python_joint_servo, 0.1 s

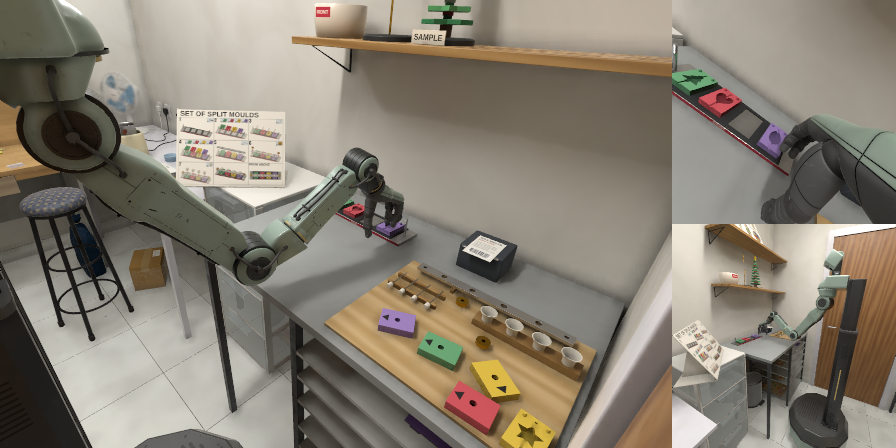R joints 12 33 93 6 -88 -7, 749 -95 71, 3 1 -100, 100 -4 3, 79, tips 19 7 149, 31 105 150, 8 106 150, -14 48 79. Torso joints 594. Base. Camera -36 -655 594, 64 60 -48, 70 -71 3
arm.servo_j([0.205, 0.570, 1.630, 0.112, -1.532, -0.129])
arm.gripper.move(0.079)
arm.move_thumb(0.019, 0.007, 0.149)
arm.move_index(0.031, 0.105, 0.150)
arm.move_middle(0.008, 0.106, 0.150)
arm.move_ring(-0.014, 0.048, 0.079)
torso.move(0.594)
base.move(0.000, 0.000, 0.000)

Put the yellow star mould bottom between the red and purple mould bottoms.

arm.servo_j([0.317, 0.541, 1.691, 0.178, -1.586, -0.213])
arm.gripper.move(0.080)
arm.move_ring(-0.014, 0.049, 0.079)
